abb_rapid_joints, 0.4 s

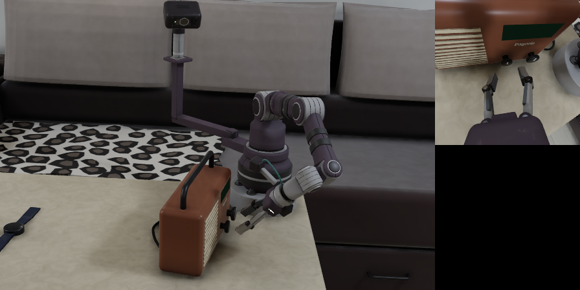R joints -67 70 -5 66 71 66 -128, 202 131 69, 16 -71 -69, -79 -51 33, 41. Camera 1065 926 667, -65 -67 -35, -73 68 4
MoveAbsJ [-67.5,70.4,-4.6,66.5,71.3,66.2,-127.7], vmax, fine, tool0;
g_MoveTo 41.5;

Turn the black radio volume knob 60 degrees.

MoveAbsJ [-62.7,69.1,0.9,71.1,70.0,60.1,-124.5], vmax, fine, tool0;
